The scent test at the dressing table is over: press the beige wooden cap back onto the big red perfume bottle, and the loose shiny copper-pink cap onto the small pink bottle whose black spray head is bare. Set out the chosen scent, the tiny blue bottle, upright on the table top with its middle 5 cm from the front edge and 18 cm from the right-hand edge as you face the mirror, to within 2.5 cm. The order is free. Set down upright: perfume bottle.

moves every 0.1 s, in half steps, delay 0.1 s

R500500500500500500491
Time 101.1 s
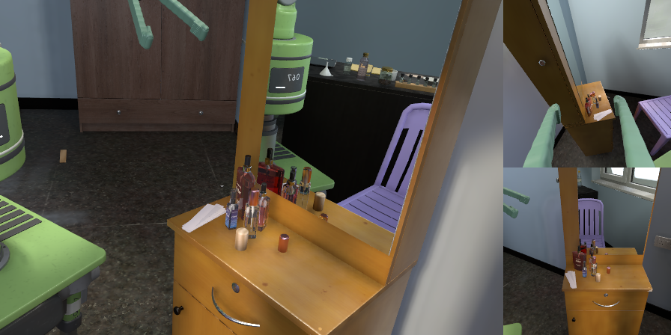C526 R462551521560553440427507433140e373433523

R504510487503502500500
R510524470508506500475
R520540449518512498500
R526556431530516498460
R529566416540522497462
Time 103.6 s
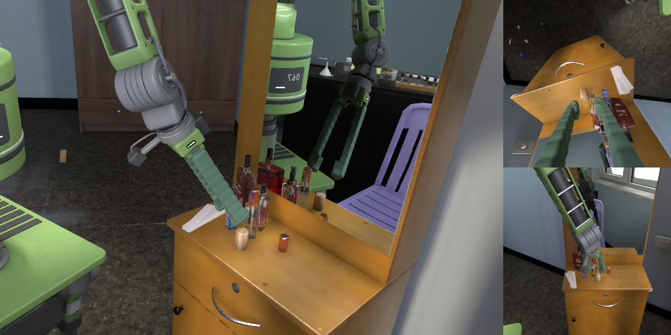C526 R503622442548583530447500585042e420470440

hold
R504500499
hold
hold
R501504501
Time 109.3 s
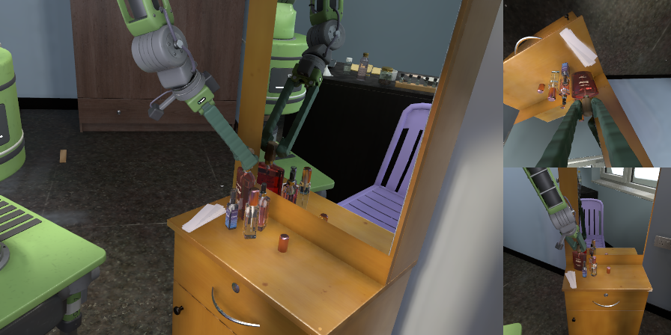C526 R508607479554577534455492589024e419458462

R500506503487500504500
R500504503487500504500
R500502503489500503500
R501502501493500501500
hold
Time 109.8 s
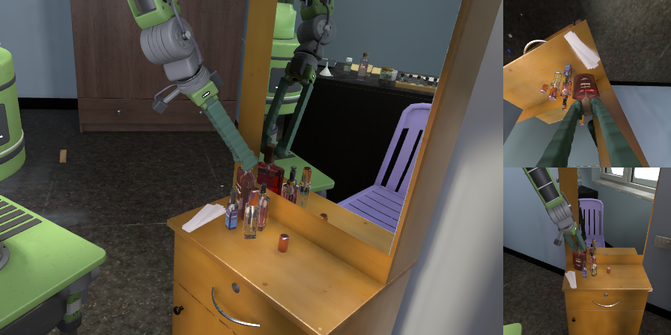C526 R508608480552582526456500590024e418456467

hold
hold
R500508500
R500516500
R497520500
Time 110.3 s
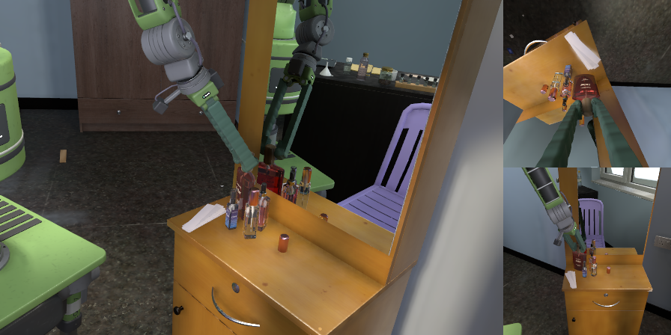C526 R508609480552582526455500589024e419457466

R497520500
R497522500
R497520500
R497512500
R500504500499500504517
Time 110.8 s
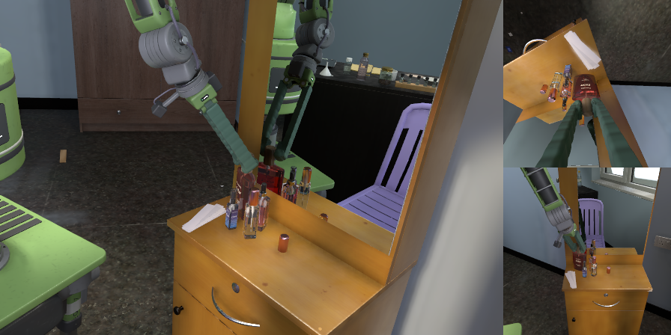C526 R508609480553581526455500589024e419458466

R500502500
hold
hold
hold
hold
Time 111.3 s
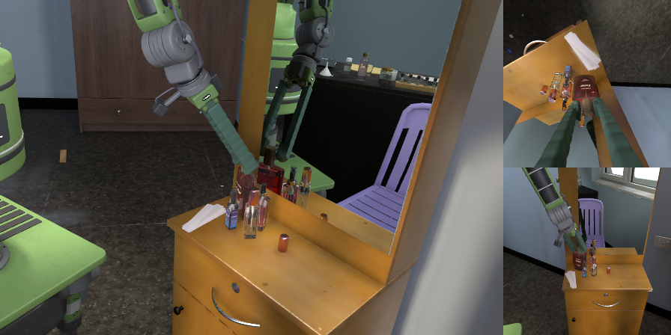C526 R508610480551582526455500589042e419458466

hold
hold
R479494487
R459488473500502500500
R460490466501514499500
R474498466501524501492
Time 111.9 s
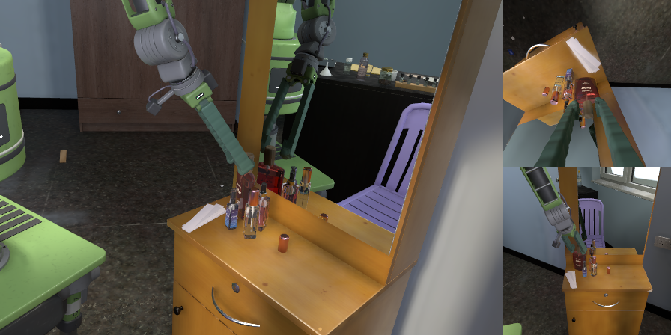C526 R503608476552582525457500590041e416454464

R486504469501530501500
R490506468500530500490
R494508466499530501500
R501508467499528501500
R501508473499522501500
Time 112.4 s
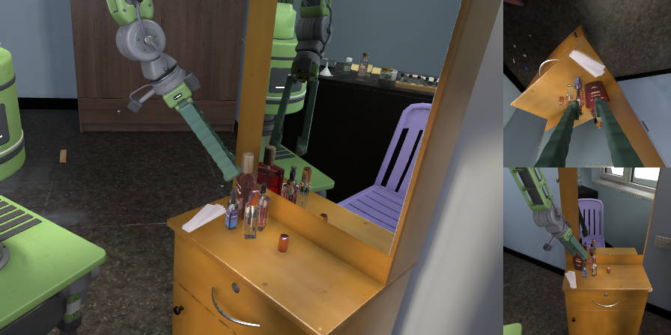C526 R499609467557582511483499599041e415453466

R501506479497516500500
R501504487
R501502496500504500500
R501500499500502500500
hold
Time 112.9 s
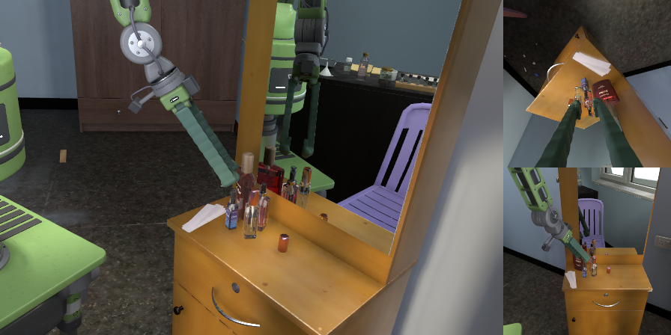C526 R500610463557582504493499600031e416453466

hold
hold
R503520500
R507542501
R511550500
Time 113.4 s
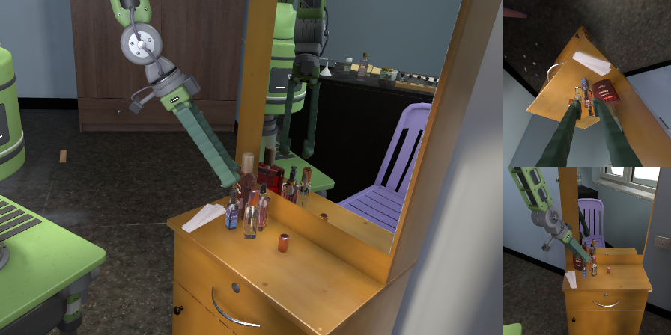C526 R500613464557582504493500600031e419457466

R510542501
R506532500
R504522499500500500468
R503512500
R501508501
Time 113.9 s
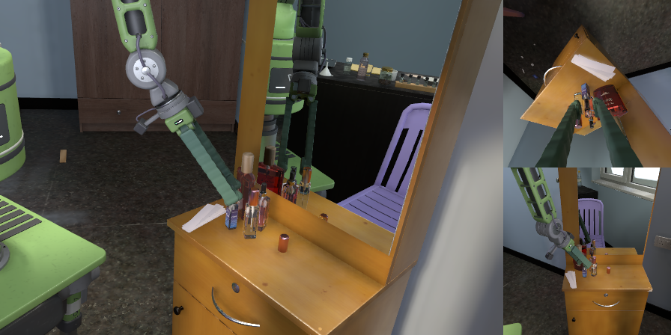C526 R502623463557582504493500600031e424464465

hold
hold
hold
hold
hold
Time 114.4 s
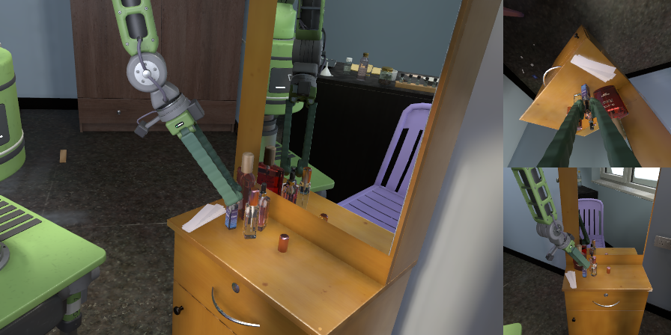C526 R502623464557582504493500600014e424464465

R499478496
R499460490
R493460473503502500500
R493470453506504500500
R500484432507506501500
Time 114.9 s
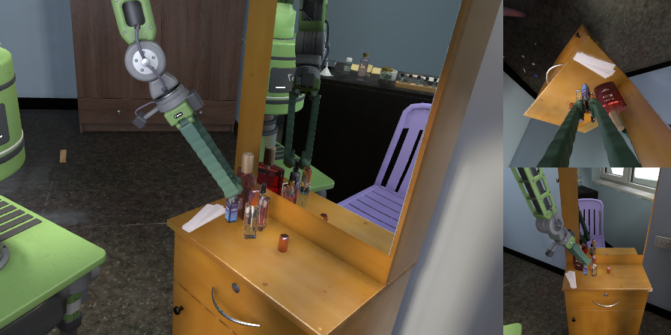C526 R501616460557582504494499600013e419458462

R508498421506506503500
R526506419503502503500
R546508422
R560506428497498500500
R565506435494496497500
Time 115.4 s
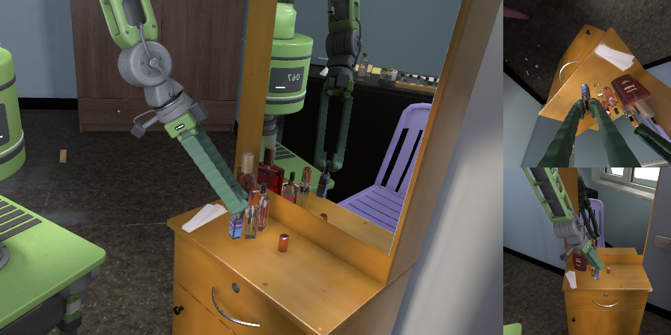C526 R508617439556583507496494600013e419464449

R559504446493496499500
R551502454494498497500
R539500469494500497500
R525500480496500496500
R513498490497500497500
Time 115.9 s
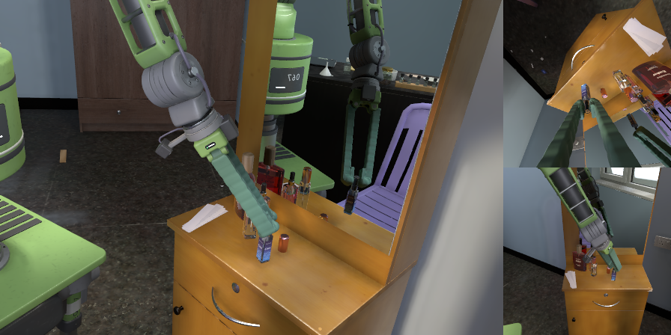C526 R521618427557582504494499600013e422471445

R504500496
hold
hold
hold
R500510500
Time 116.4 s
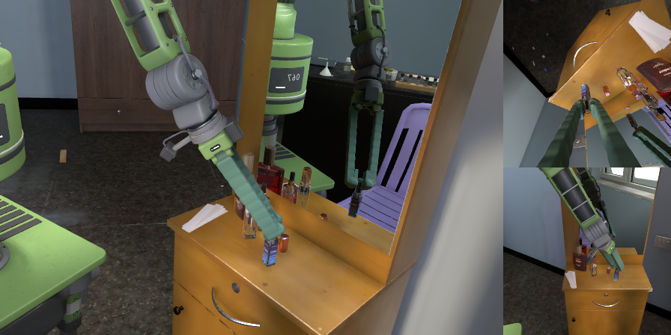C526 R522618426557582504494500600013e423472444

R500522500
R500524500
R501518499
R500512500
R500510500500500500516
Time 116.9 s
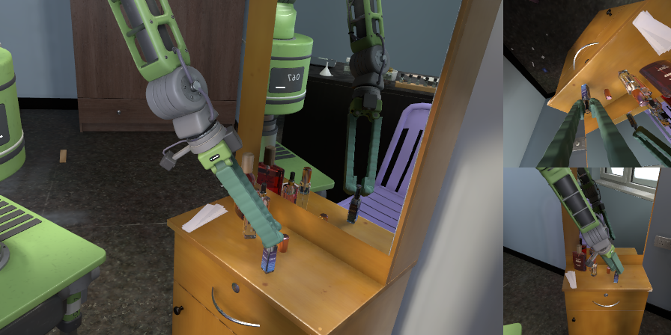C526 R522623425557582504494500600013e424476444

hold
hold
hold
hold
hold
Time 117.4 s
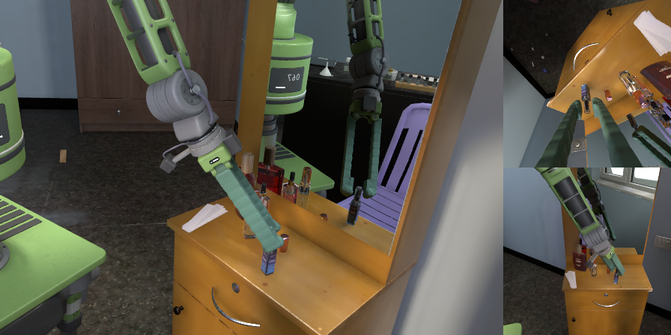C526 R522624426557582504493500600030e425476444

hold
hold
R501478501
R503456506
R506446517501496501500
R511452531501492501503
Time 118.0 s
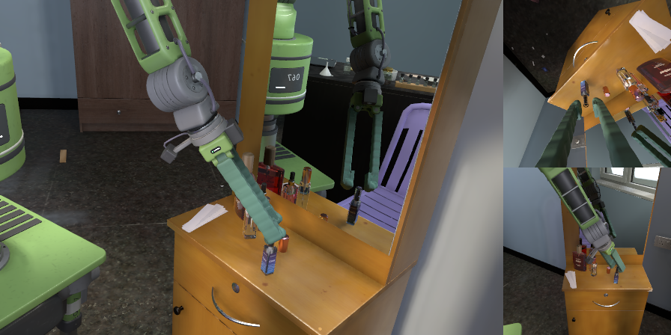C526 R523616427557582505492500600030e422471445

R517474548501488504500
R522494561503486508507
R526518562500484511500
R527536558497484514500
R526550542496488513500
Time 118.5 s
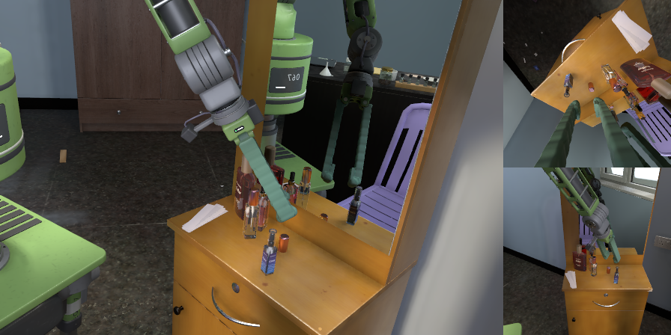C526 R529616442549586512479498598037e426474452

R523554525494492511500
R516546513
R511532506
R504518501
R503506500
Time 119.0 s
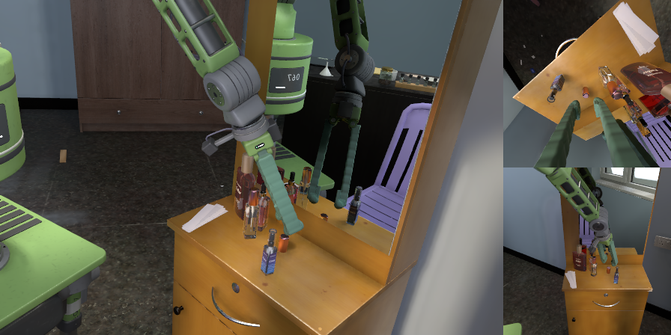C526 R533627446544589511476500597037e432484454

hold
hold
hold
R504522501
R509544503
R510552504
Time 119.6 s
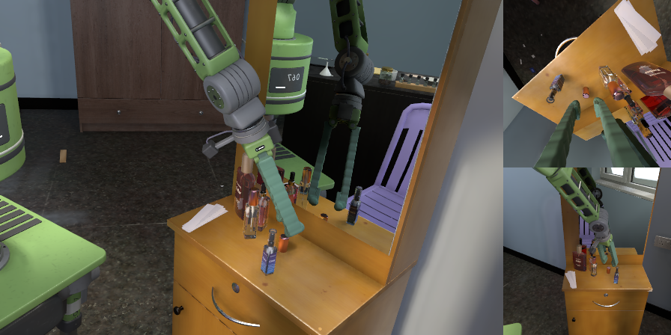C526 R534630446544589511476500597037e433488454

R509544503
R507532501
R506524500499500499463
R503514500
R503506500
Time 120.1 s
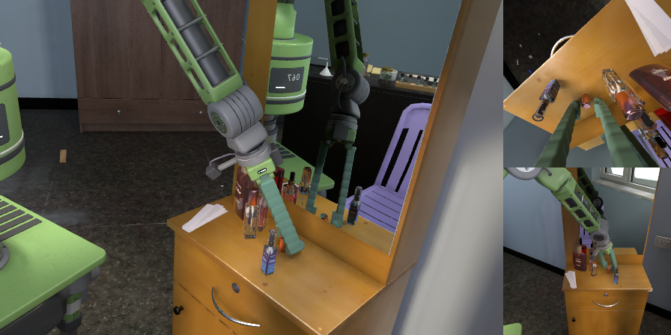C526 R536640447544589511476500597037e435496454

hold
R500502500
hold
hold
hold
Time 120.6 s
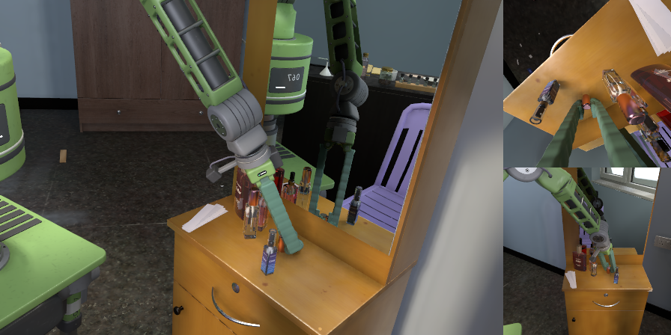C526 R536640447544589511476500597017e436496454

hold
R500474500
R499446501
R492420509503502500500
R485408518504504501500
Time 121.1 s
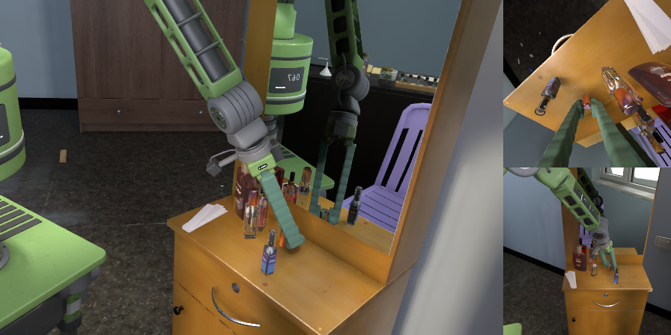C526 R535632447545589511476500597016e433487455

R478404531507504501500
R469410543511504503500
R462422553513504504500
R458436557511502506500
R465456553509500506500
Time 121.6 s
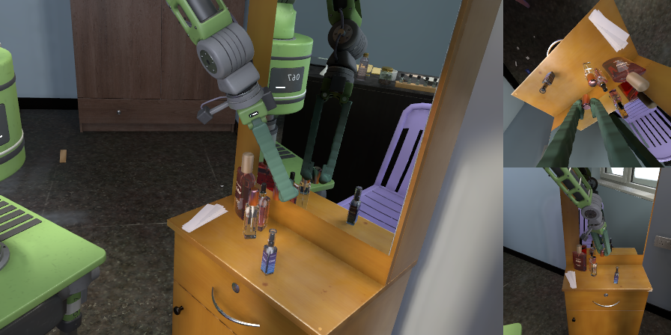C526 R528609457545588516481492598016e424465461

R473476544507498504500
R487500530
R499512516
R501514507501500501500
hold
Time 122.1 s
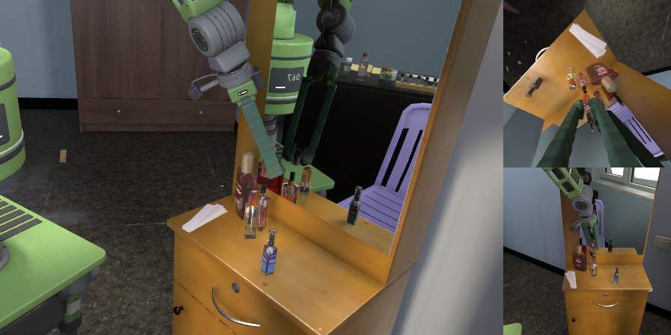C526 R523606466543588519480488597016e423463463

hold
hold
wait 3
R501508501
R501514501
R503518500
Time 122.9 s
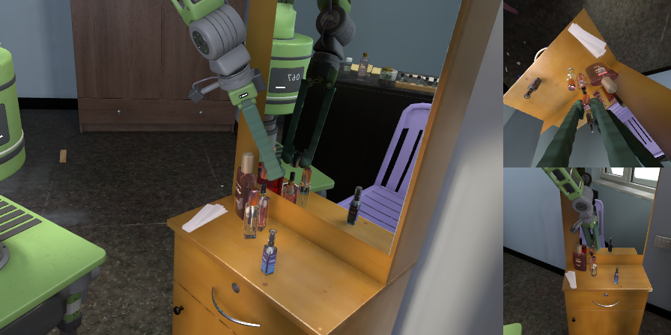C526 R523607466542588520481488597016e424464463

R500520500
R500524500
R500526500
R500524497
R500520497
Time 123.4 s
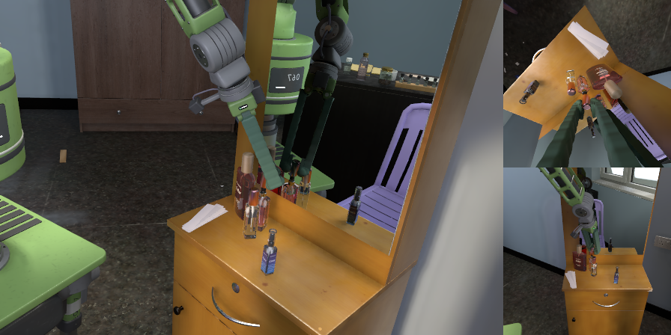C526 R524614466542589520481488597016e426468462

R500514500
R500510500
R499506501497500500500
R500506503496500499500
R500506503490500499500
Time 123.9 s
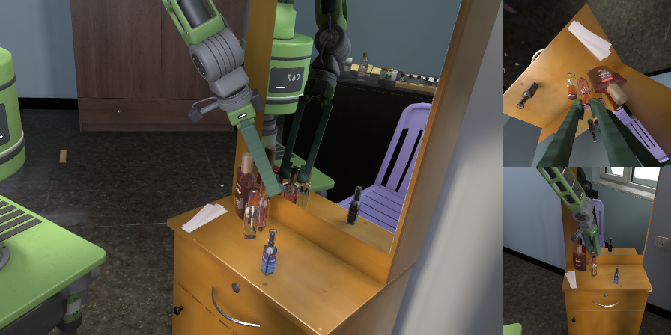C526 R524617466543589519481489597016e427470463

R499508501486500497500
R500504503486500497500
R500504503489500497500
hold
hold
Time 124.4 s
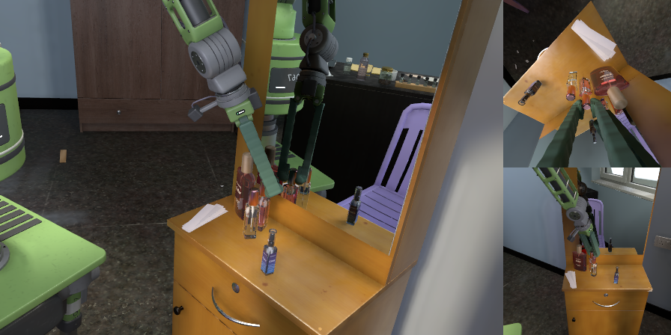C526 R524618467544589509480499598016e427469467

hold
R499508501
R499516501
R497524500
R497534500
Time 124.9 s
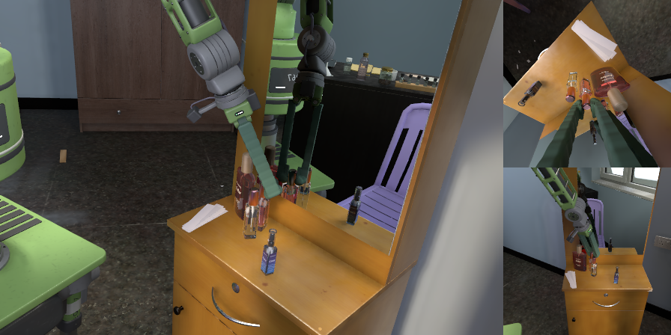C526 R523619467545589509481500598016e428470467

R496534501
R496532501
R499520501
R500506500499500501510
R501504501
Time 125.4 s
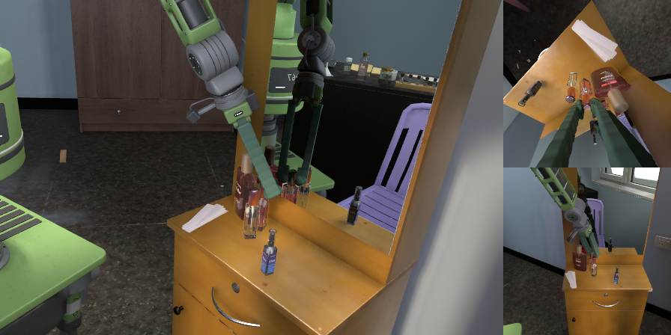C526 R523619467545589509481500598016e427469468

R501502501
hold
R500502500
hold
hold
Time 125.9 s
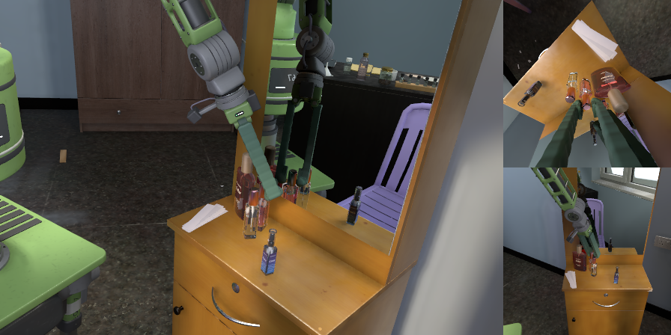C526 R523619467545589508481500598026e428469468

hold
hold
R499476499
R494452497500500500506
R480430492501498499500
R463422483501498499530
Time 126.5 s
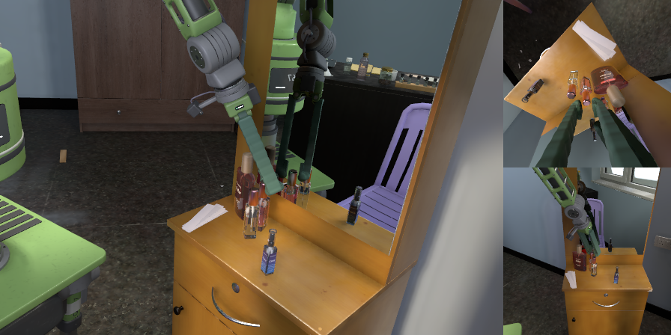C526 R522612466545589509481500598026e423462468

R446424475
R435434472500498503532
R436448471500500503500
R442462471
R453472479
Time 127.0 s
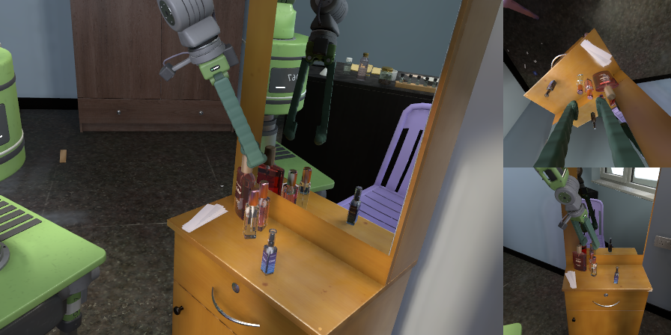C526 R508594460546589509480500598057e408446465

R469482486500500503500
R484492493
hold
hold
hold
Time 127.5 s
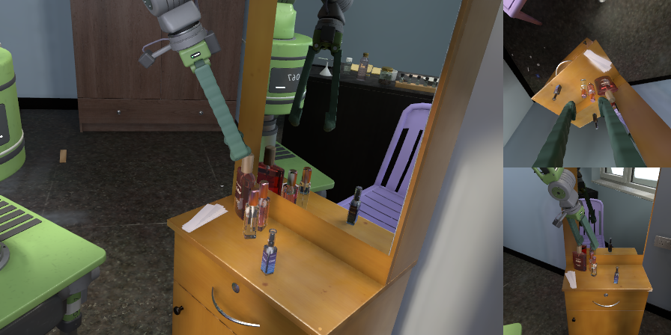C526 R502590457545589509480500598060e405443464

hold
hold
hold
hold
hold
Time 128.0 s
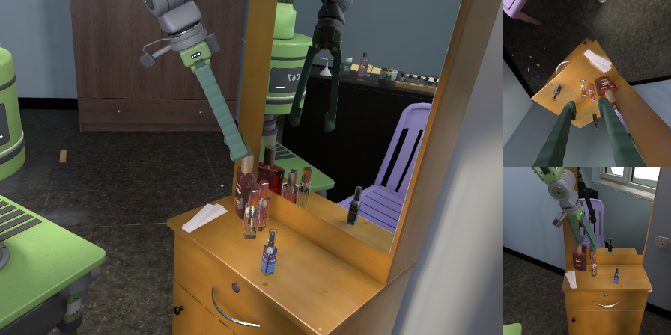C526 R502590457544589509480500598060e405443464

hold
hold
hold
hold
